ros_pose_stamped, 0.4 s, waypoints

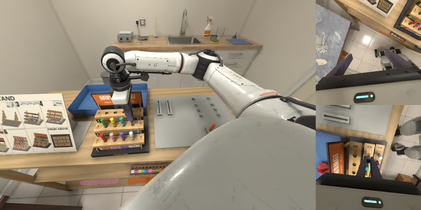R 457 -133 175, 0 0 -100, -85 53 0, 15. L 380 330 324, 0 0 -100, 0 -100 0, 128. Base. Head -37 45. Camera 135 -49 557, 56 -43 -71, -60 -80 0
right_pose: {position: {x: 0.4568, y: -0.1326, z: 0.1754}, orientation: {x: -0.483, y: 0.875, z: 0.001, w: 0.000}}
right_gripper: {position: 0.0146}
left_pose: {position: {x: 0.3800, y: 0.3301, z: 0.3240}, orientation: {x: 1.000, y: 0.001, z: 0.000, w: 0.000}}
left_gripper: {position: 0.1280}
base: {forward: 0.0000, left: 0.0000, turn_left: 0.000}
head: {pan: -0.647, tilt: 0.786}

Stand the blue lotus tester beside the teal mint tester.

right_pose: {position: {x: 0.4570, y: -0.1329, z: 0.1660}, orientation: {x: -0.480, y: 0.877, z: 0.001, w: 0.001}}
right_gripper: {position: 0.0000}
left_pose: {position: {x: 0.3801, y: 0.3301, z: 0.3241}, orientation: {x: 1.000, y: 0.001, z: 0.000, w: 0.000}}
base: {forward: -0.0002, left: -0.0001, turn_left: 0.000}
